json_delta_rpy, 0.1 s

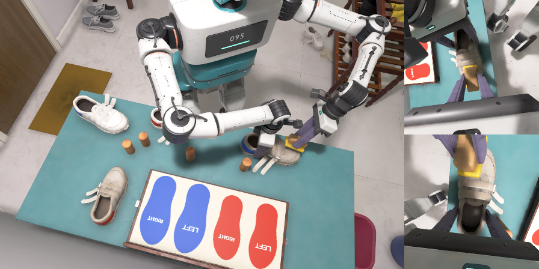R 405 30 39, 0 1 -100, 82 -57 0, 76. L 456 149 94, 7 -41 -91, -78 54 -31, 33. Base. Camera 659 -340 961, -37 18 -91, 37 93 3

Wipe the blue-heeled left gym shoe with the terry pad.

{"right": {"grip": 0.52}, "left": {"position": {"x": -6.0, "y": -8.2, "z": -1.8}, "grip": 0.00}}
